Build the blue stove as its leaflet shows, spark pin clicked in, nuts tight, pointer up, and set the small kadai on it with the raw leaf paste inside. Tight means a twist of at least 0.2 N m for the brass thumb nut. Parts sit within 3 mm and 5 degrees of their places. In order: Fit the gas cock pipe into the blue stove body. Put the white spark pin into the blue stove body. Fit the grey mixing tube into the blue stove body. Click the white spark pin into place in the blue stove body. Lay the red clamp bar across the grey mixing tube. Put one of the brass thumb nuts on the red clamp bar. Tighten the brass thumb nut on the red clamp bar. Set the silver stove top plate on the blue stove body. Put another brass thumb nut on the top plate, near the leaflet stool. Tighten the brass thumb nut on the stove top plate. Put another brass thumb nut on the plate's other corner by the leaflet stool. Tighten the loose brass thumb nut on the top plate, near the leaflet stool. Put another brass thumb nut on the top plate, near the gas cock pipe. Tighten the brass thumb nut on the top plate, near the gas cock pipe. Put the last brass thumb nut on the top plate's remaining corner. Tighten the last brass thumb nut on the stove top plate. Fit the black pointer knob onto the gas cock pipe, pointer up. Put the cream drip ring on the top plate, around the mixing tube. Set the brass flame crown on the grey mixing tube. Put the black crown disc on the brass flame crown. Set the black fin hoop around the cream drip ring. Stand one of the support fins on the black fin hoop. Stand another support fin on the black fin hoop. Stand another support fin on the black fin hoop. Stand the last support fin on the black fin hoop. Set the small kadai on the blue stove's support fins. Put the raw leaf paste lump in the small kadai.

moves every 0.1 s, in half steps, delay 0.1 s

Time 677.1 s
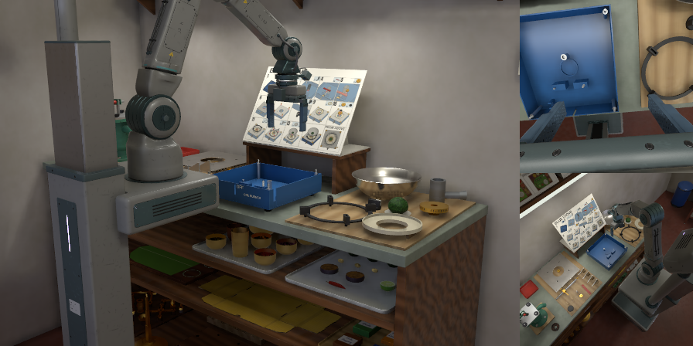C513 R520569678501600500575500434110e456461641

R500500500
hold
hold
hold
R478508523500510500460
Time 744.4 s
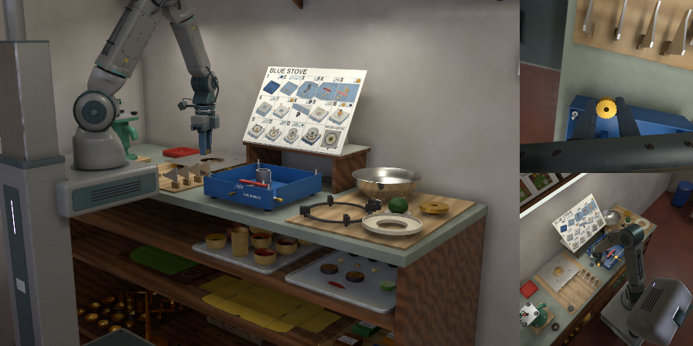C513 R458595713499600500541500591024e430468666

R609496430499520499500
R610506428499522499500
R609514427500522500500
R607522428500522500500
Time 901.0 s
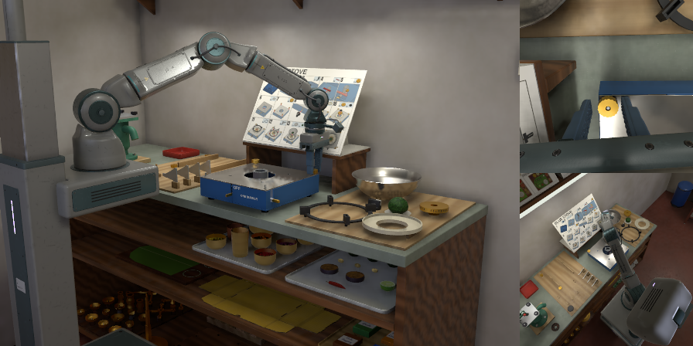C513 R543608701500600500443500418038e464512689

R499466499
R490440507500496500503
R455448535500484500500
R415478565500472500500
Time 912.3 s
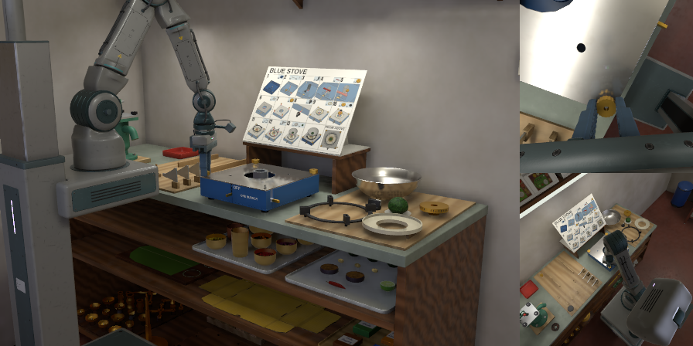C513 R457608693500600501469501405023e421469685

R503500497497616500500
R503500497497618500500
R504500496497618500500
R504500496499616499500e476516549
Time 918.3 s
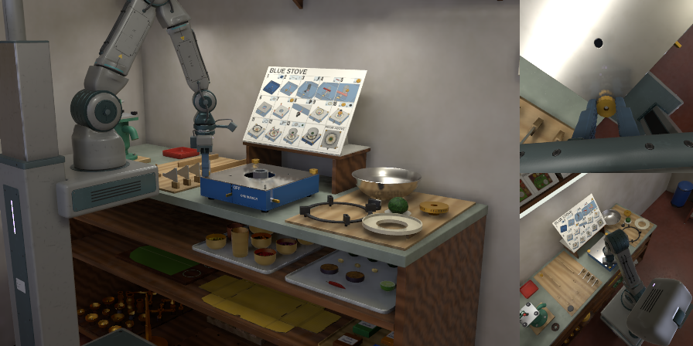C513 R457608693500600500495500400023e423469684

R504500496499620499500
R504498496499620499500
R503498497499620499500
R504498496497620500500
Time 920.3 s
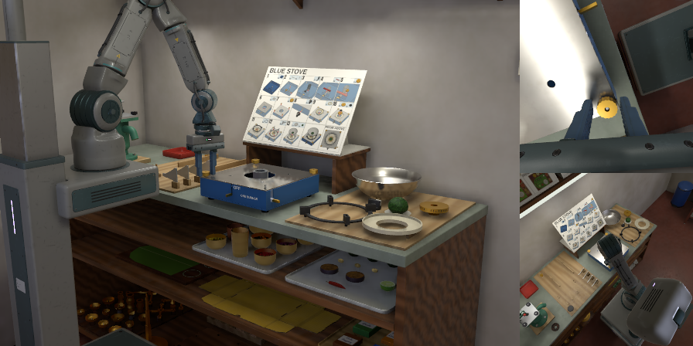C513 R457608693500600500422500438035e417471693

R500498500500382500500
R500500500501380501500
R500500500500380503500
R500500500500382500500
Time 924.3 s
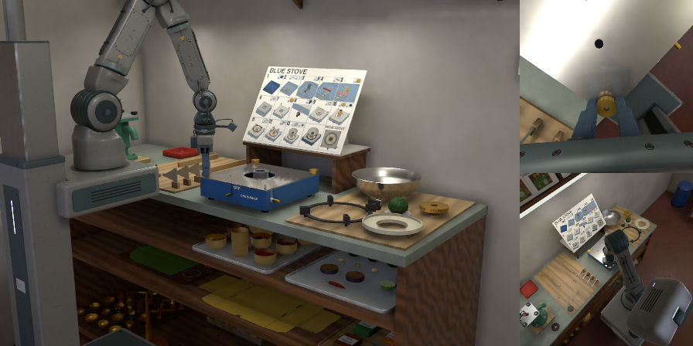C513 R457608693500600500496500400024e422469684

R501500499499620499500
R501500499499620499500
R501500499499620499500
R503500500499620499500
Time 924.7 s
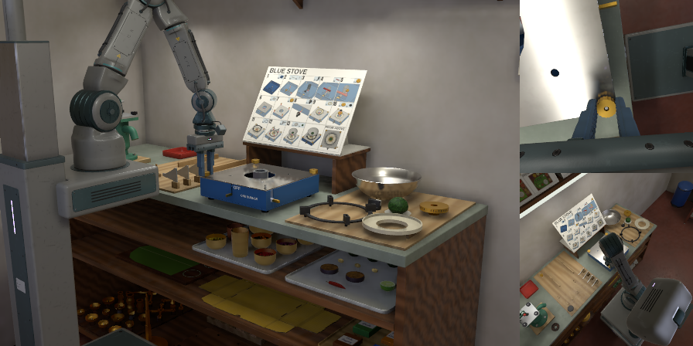C513 R457608693500600500421500439023e418470690

R503500500499620499500
R503500500499620499500
R503500500499620499500
R503500500499610499500
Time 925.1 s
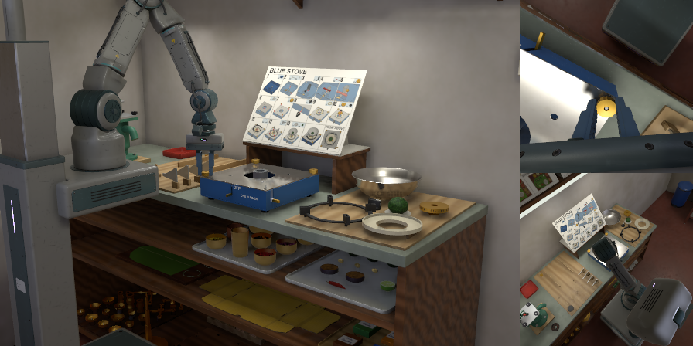C513 R457608693500600500402500520023e414473698

R503500500499572499500
hold
hold
hold
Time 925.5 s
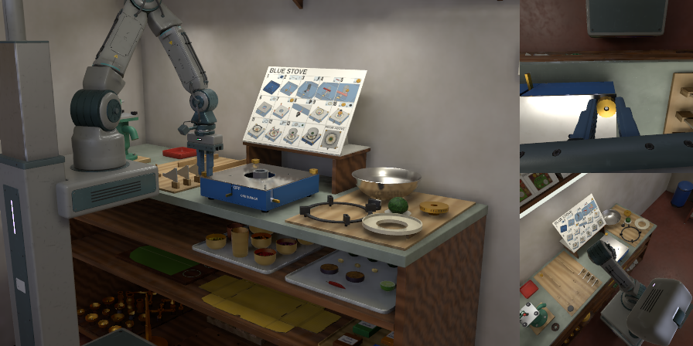C513 R457608693500600500419500559023e411475704

R500500500500500500500
hold
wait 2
R500500500500498500515
R500500500500498500513
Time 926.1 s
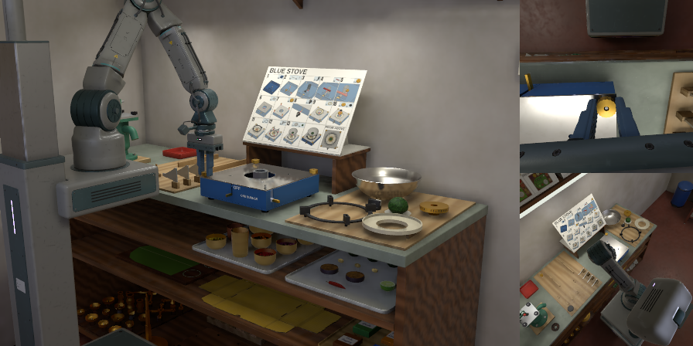C513 R457608693500600500420500560023e411475704

hold
R500500500500500500500
R501500499500482500500
R503500500500438500500
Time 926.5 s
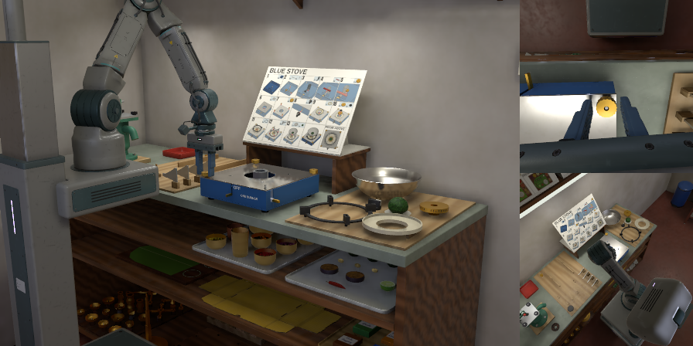C513 R457608693500600500419500559036e411475704

R503500500500398500500
R503500500500382500500
R500500500500380500500
R500500500501380501500
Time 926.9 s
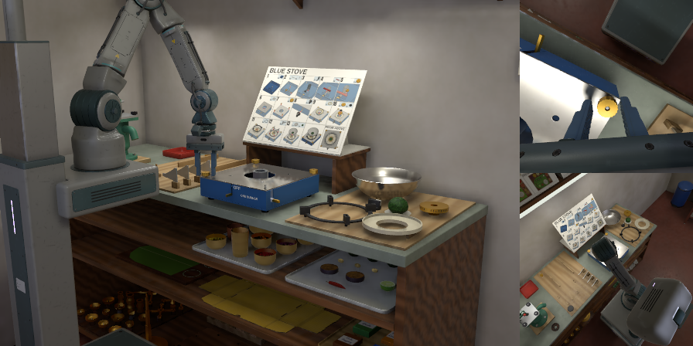C513 R457608693500600500400500502036e414473698

R500500500501380501500
R500500500500382500500
R499500501500382500500
R500500500501380501500
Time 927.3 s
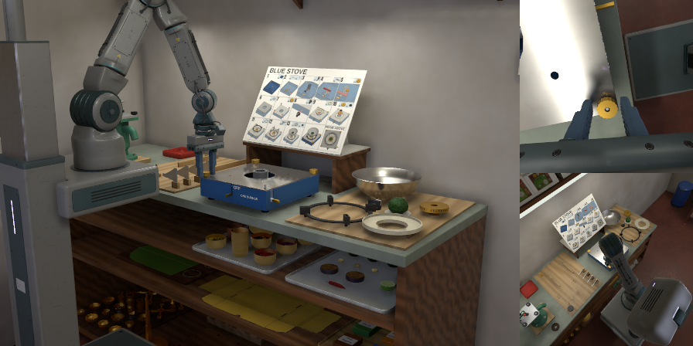C513 R457608693500600500433500426036e419470690

R501500499500380503500
R500500500500380500500
R499498501500382500500
R500498500501382501500
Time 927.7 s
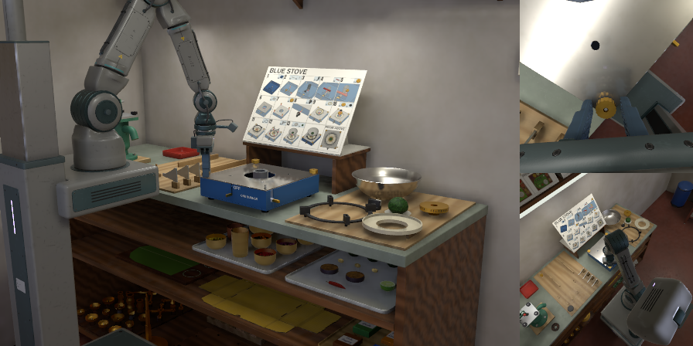C513 R458608693500600500513500401036e423469683

R500500500501382501500
R500500500500380500500
R499500501500380500500
R500500500500382500500
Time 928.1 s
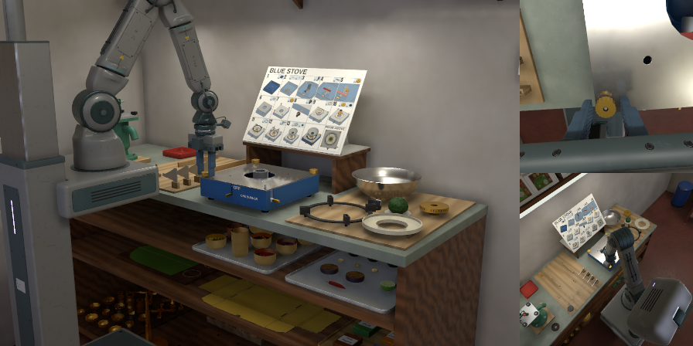C513 R457608693500600500584500445036e426469677

R500500500501382501500
R500500500501380501500
R500500500500380500500
R500500500500382500500
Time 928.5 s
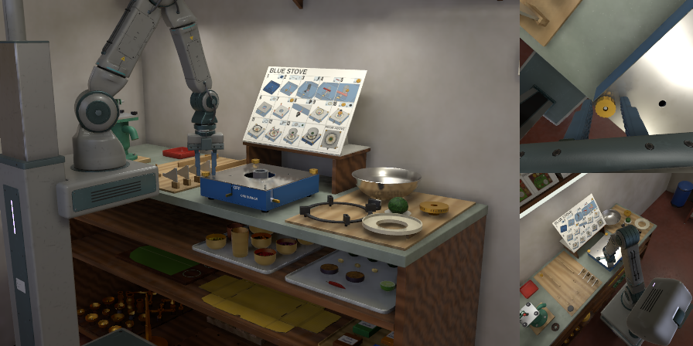C513 R457608693500600500596500528036e430469670

R499500501501382501500
R500500500501382501500
R500500500500398500464
R500500500501442499500
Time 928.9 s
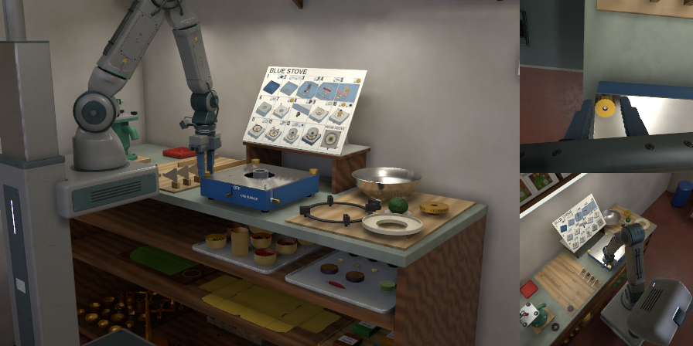C513 R457608693500600500542500591036e433470664

hold
hold
R501500501500518500500
R501500501500562500500
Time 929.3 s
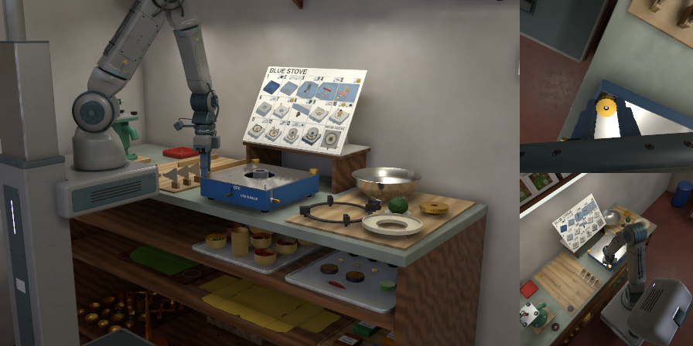C513 R457608693500600500517500598025e434470662

R501500501500602500500
R501500501500618500500
R501500501500620500500
R501500501499622499500
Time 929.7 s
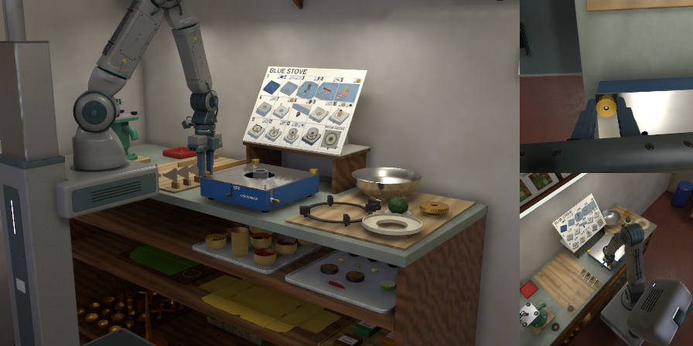C513 R457608693500600500570500572025e432469666

R501500501499622499500
R501500501499622499500
R501500501500620500500
R501500501500620500500
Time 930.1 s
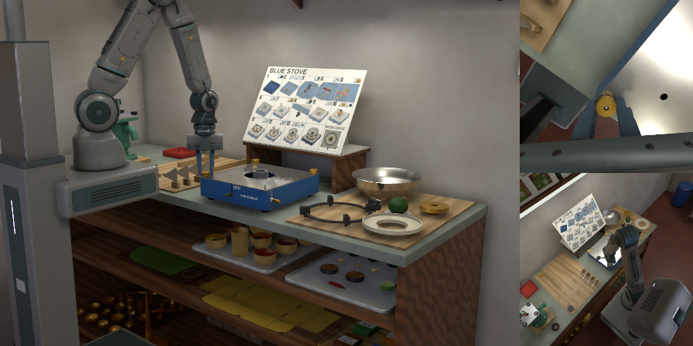C513 R457608693500600500600500495025e428469673

R503500500499622499500
R503500500499622499500
R503500500499622499500
R503500500499620499500e480502539
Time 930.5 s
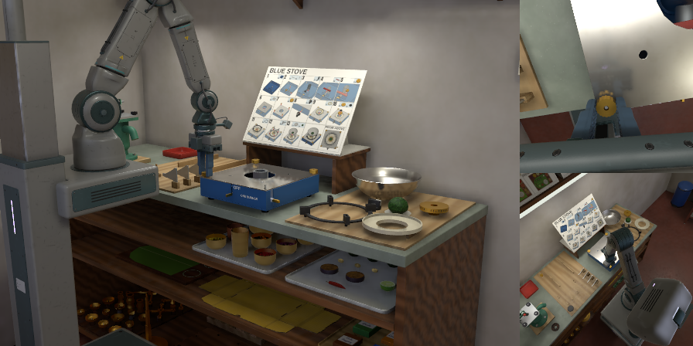C513 R457608693500600500562500421025e425469679

R503500500499620499500
R503500500499622499500
R503500500499604499500
R503500500499560499500
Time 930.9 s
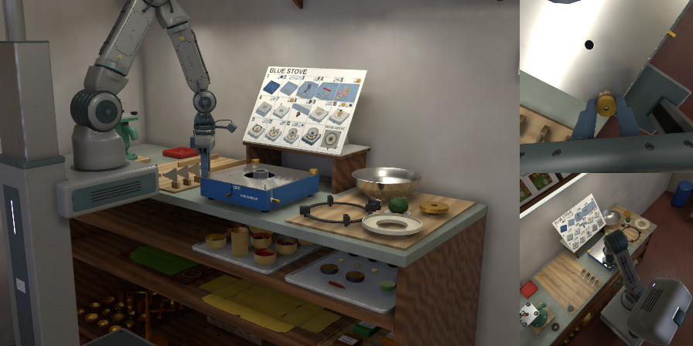C513 R457608693499600500481500402025e421469686

R503500500499522499500
hold
hold
R503500500500522500500
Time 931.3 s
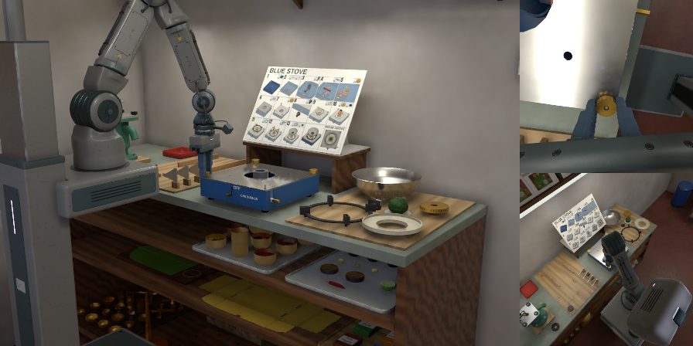C513 R457608693500600500456500410025e420470688

R503500500499542499500
R504500498499552499500
R504500498499552499500
R504500498500552500500
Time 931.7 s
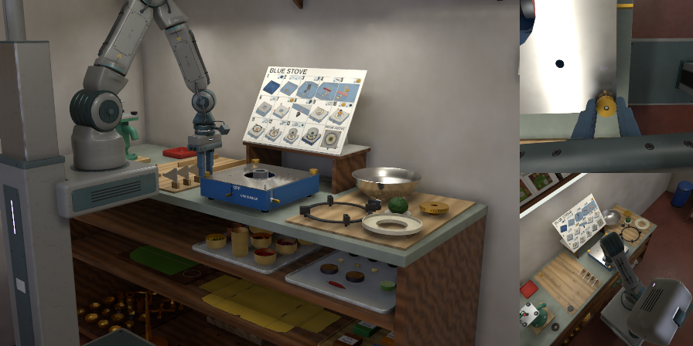C513 R457608693500600500437500422025e419470690

R504500498500554500500
R504500498499554499500
R504500498499552499500
R504500498499552499500
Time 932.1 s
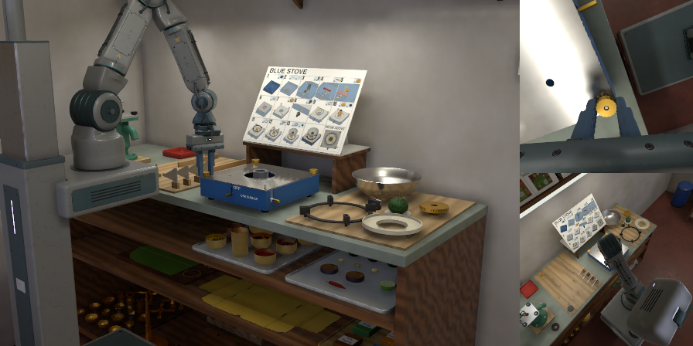C513 R457608693500600500413500450025e418471693

R504500498499554499500
R504500498499554499500
R504500498499554499500
R504500498499554499500
